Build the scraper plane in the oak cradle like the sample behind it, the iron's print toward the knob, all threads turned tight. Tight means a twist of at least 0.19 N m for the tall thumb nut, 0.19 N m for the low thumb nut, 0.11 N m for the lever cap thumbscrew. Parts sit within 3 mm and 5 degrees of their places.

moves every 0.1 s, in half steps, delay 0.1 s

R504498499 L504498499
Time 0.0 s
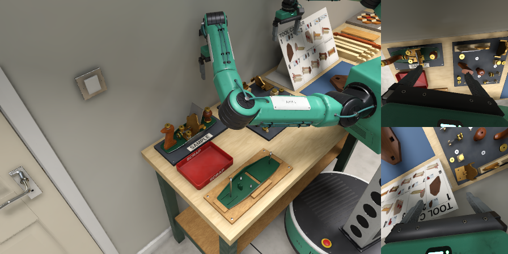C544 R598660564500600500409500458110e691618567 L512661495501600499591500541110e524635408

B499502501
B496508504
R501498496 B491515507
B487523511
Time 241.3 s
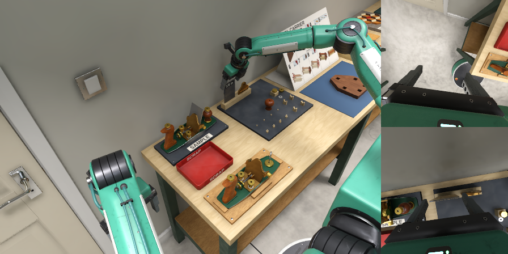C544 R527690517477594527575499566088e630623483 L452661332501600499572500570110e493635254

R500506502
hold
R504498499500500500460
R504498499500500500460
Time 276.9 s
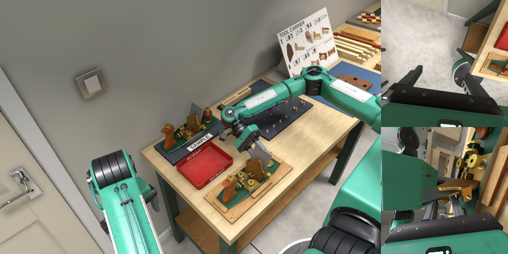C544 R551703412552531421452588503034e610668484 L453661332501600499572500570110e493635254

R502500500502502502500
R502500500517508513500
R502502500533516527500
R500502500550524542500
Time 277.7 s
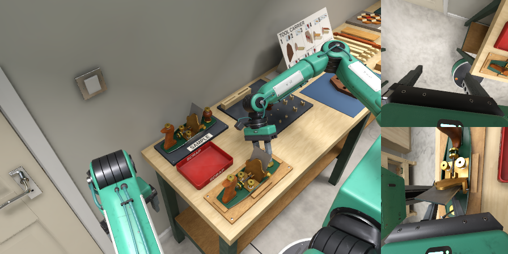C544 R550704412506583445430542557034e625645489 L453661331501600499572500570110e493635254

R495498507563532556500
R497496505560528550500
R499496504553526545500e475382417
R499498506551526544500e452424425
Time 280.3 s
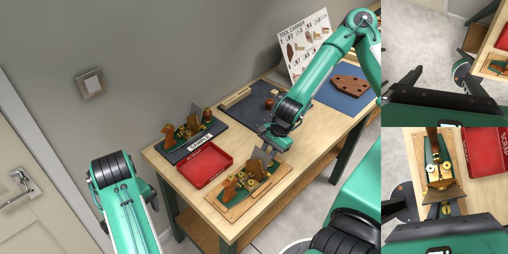C544 R549704413475594475433502575023e631620482 L452661331501600500572500570110e493635254

R506500497453478462500
R506498497454478461500
R506498497454478461500
R508498497454478461500
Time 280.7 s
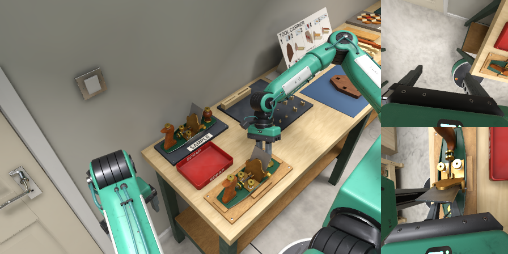C544 R549704412509581443429546554023e625642488 L452661331501600500572500570110e493635254

R508498497454478461500
R506498499454478461500e445574486
R506496499457478463500
R506498499464482470500
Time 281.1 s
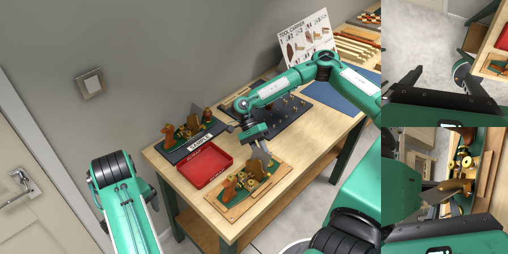C544 R550703412540551424441578521023e613658485 L452661331501600499572500570110e493635254

R504498499473488476500
R504498501485492486500
R504500501495498497511
hold
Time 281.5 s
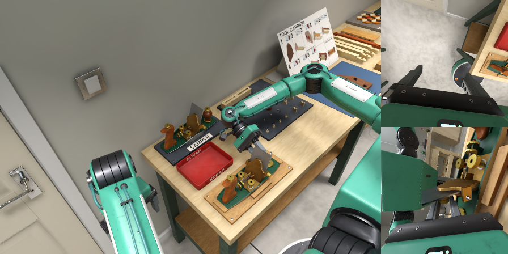C544 R551703411552531421452588503023e609665483 L452661332501600499572500570110e493635254

R502500502500500500500
hold
R502498498502500502500
R504500497517508513500
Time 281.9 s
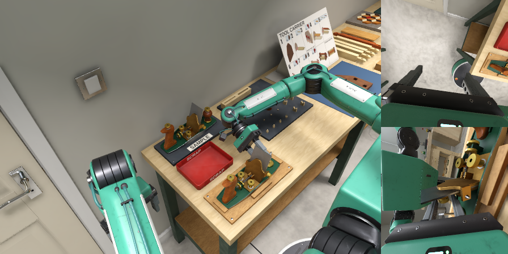C544 R551703412552531421452588503034e609665483 L453661332501600499572500570110e493635254

R502502500531516527500
R500502502548524542500e555414521
R498504502562532552500
R498502502567534557500
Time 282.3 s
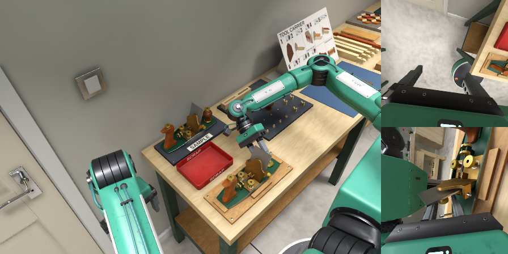C544 R550704412536557426439574527034e617654487 L452661332501600499572500570110e493635254

R497500505567534557500
R495500507567534557500e544352462
R495498507567534557500
R497496505558528551500e499342405
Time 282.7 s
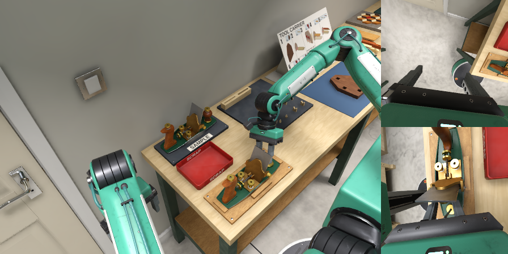C544 R549705413487592462430519569034e630626484 L453661332501600499572500570110e493635254

R498496502548524540500e478378400
R499498506543522537500e462418411
R499498508548524540500
R499496506552526543500
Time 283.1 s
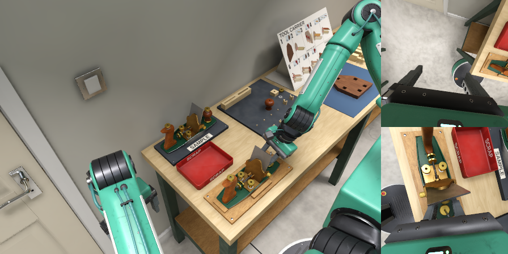C544 R549704413453588503446469579034e627598464 L452661331501600499572500570110e493635254

R496492503549526546500
R496490501542522541500
R498492500532516529500e414514426
R502496500517508513500e455506455
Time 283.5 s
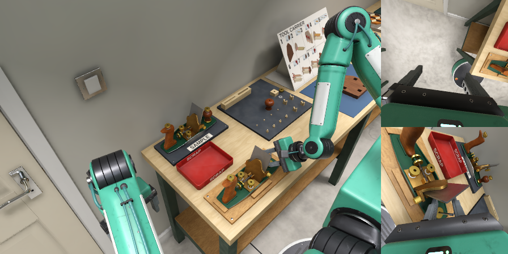C544 R548703414432559543479428566034e602598444 L452661331501600499572500570110e493635254

R504498501505504505466
hold
hold
hold
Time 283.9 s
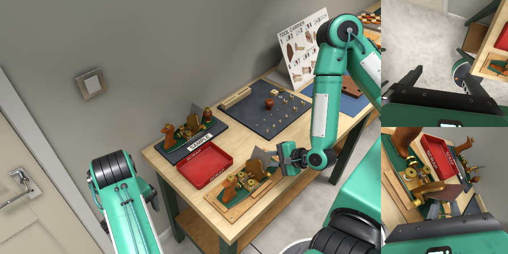C544 R548703414431554547484424563024e600599442 L453661332501600499572500570110e493635254

hold
hold
R502502500488494490500
R502502500476488480500
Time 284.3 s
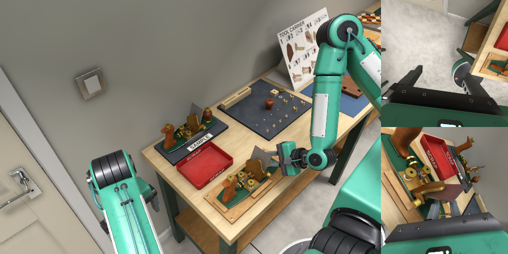C544 R548703414432557545481426565023e603598445 L452661331501600500572499570110e493635254

R504504499466484471500e586490572
R504504497459480465500
R506506497454478461500e589492557
R506504497454478461500e571500544
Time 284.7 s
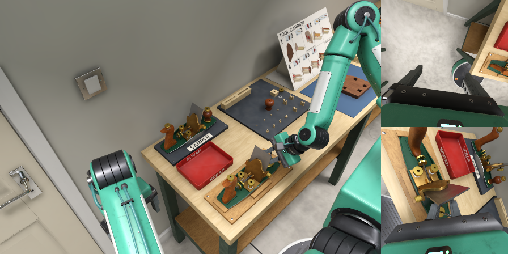C544 R548703414442579521459450576023e617597457 L453661331501600500572500570110e493635254

R505504495457478463500e551542568
R505502495455480465500e535586591
R506502497453478464500
R504502497453478462500
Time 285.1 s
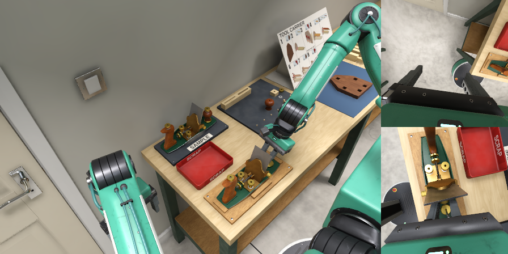C544 R549704413471593480435496576023e631611476 L452661332501600499572500570110e493635254

R505502495454478461500
R506500497455478463500
R506500497455478463500
R506500497454478461500
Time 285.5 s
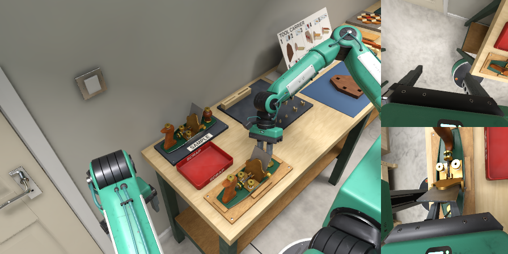C544 R549704412503585447429539558023e627635487 L452661331501600500572500570110e493635254

R506500497454478461500e450584503
R506498499454478461500
R506498499454478461500
R506498499455480463500
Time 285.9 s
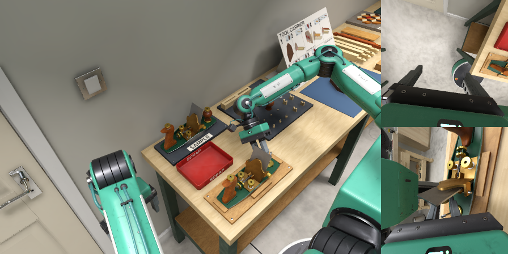C544 R550703412532561427437571531023e619648487 L452661331501600500572500570110e493635254

R506498499462482468500e452562480
R504498501473486476500e462532480
R504500501485492486500
R504500501495498495511
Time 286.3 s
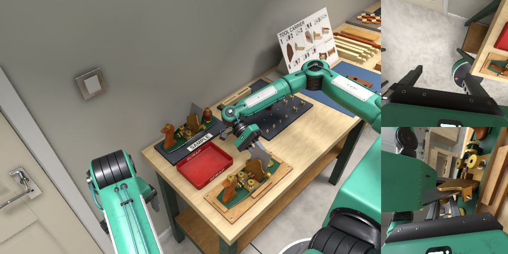C544 R551703411552531421452588503023e609662483 L452661331501600500572500570110e493635254

R504500501500500500500
hold
hold
R500498500502502502500
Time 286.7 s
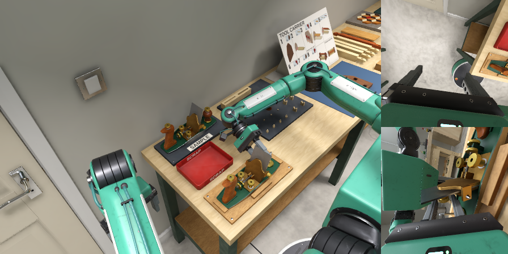C544 R551703412552531421452588503034e609662483 L453661332501600499572500570110e493635254

R500500500514508512500
R502502500529514525500e531444513
R502502500548524540500
R498504502562530552500
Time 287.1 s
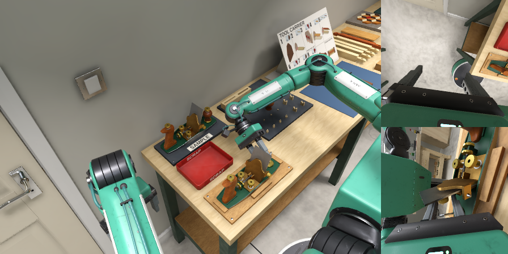C544 R550704412536555425439575526034e616651486 L452661332501600499572500570110e493635254

R497504505567534557500
R497502505567534557500e564366482
R497500505562532554500
R495498505560530552500
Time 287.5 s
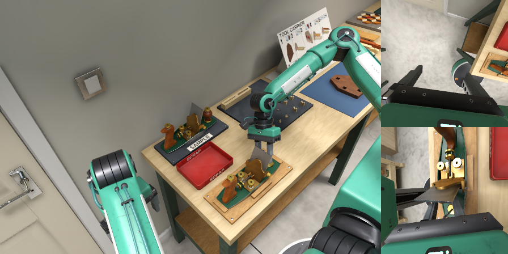C544 R549704413489591459430522568034e629622482 L453661331501600499572500570110e493635254

R494498503553526545500
R496496503543522537500
R501496504536520530500e476394387
R503498506534518529500e472454436
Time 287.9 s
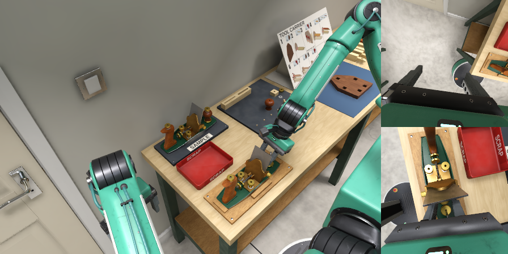C544 R548704413461592492441481578034e629597464 L452661331501600499572500570110e493635254

R501500508541520533500e454508482
R497498509548524542500e422524475
R495492505551526546500
R496490499546524541500
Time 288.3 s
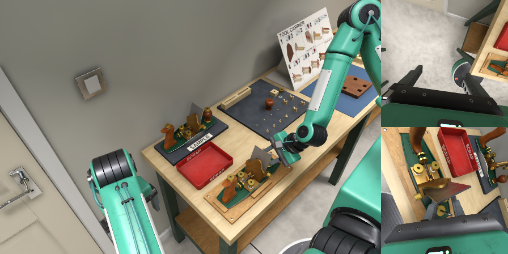C544 R549704415440575527463444574034e619594454 L453661332501600499572500570110e493635254

R497490496534518532500
R502494500520508519500
R505498503507502505466
hold
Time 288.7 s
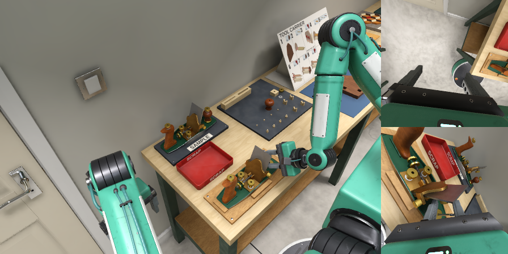C544 R548703414431555547483424563025e601597440 L452661331501600499572500570110e493635254

hold
hold
hold
hold
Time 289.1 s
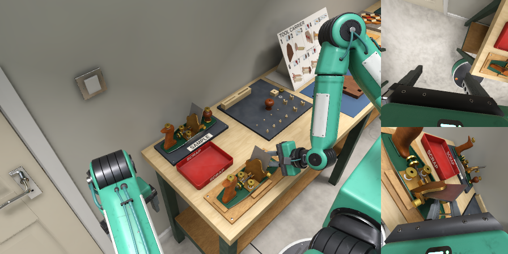C544 R548703414431555547483424563023e601597440 L452661331501600499572500570110e493635254

R502500500488496492500e526492522
R502502500476490482500
R504504499466484471500
R504504499459480465500e594490571
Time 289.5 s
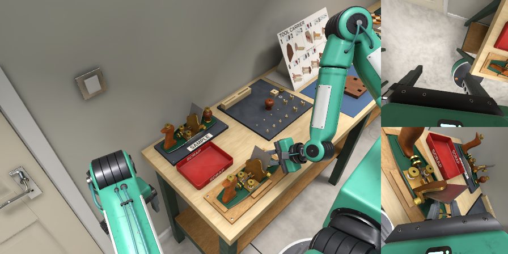C544 R548703414436569533469437571023e612595450 L453661331501600500572500570110e493635254

R506504497454478461500
R506504497455478463500
R504502497457480465500e550534562
R504500497459482467500e535592605
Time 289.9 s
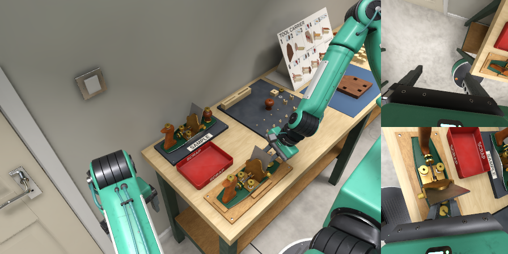C544 R548704413457590498444475579023e628596462 L452661331501600500572499570110e493635254

R504502497458480467500e521628618
R506502497455478465500
R508500497454478461500
R508500497454478461500
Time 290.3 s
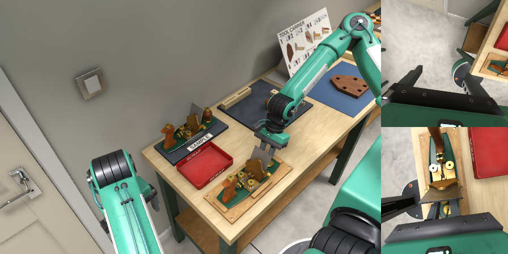C544 R549704413480593468431510572023e631616480 L452661332501600499572500570110e493635254

R508500497454478461500
R508498497454478461500
R508498497454478461500
R508498499454478459500
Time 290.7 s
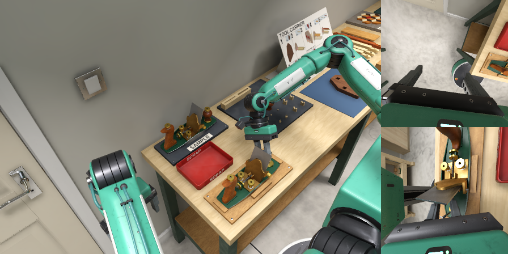C544 R550704412518574435431556545023e623644488 L452661332501600499572500570110e493635254

R508498499454478459500e443578488
R508498499456478461500
R506498501461480466500
R506498501471484473500e460544481
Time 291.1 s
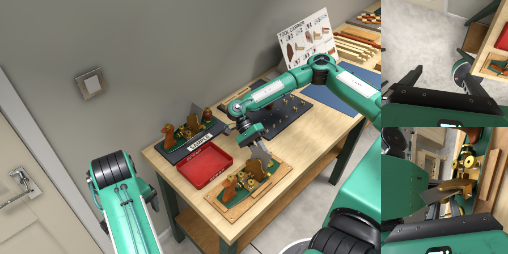C544 R550703412544545422444582515023e614656486 L452661331501600500572500570110e493635254

R504498501483490485500
R504500501495496493511
hold
R504500499500500500500
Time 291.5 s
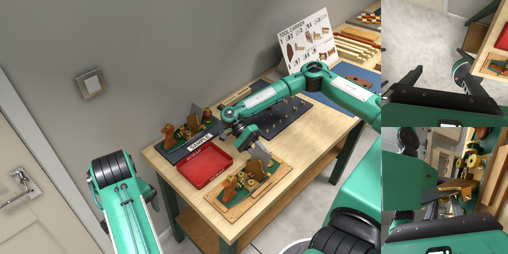C544 R551703412552531421453588503034e609663483 L453661332501600499572500570110e493635254

hold
hold
R502500500512506510500e507472503
R502502500527514524500
R500500502545522537500
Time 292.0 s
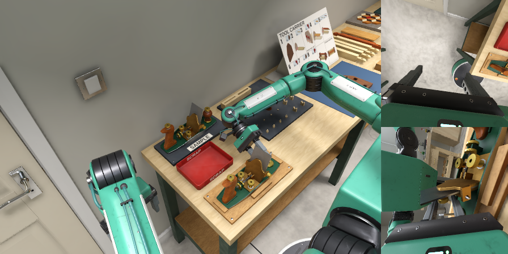C544 R551703412548539421448585510034e612657485 L452661332501600499572500570110e493635254

R498502502559530548500
R498502502567532555500e572380505
R497502505567534557500
R495500505565532555500
